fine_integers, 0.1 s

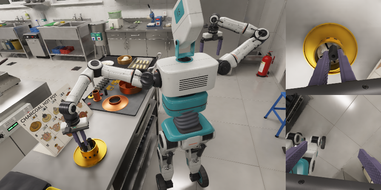R 300 -310 329, 0 0 -100, 0 -100 0, 128. L -113 666 118, 0 0 -100, -5 100 0, 22. Base. Camera -816 411 859, 81 -13 -57, -21 -97 -8
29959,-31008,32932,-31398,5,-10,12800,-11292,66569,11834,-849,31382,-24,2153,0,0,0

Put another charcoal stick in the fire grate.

29954,-31002,32935,-31398,5,-11,12800,-11386,66531,11234,-852,31378,-22,0,0,-1,-2
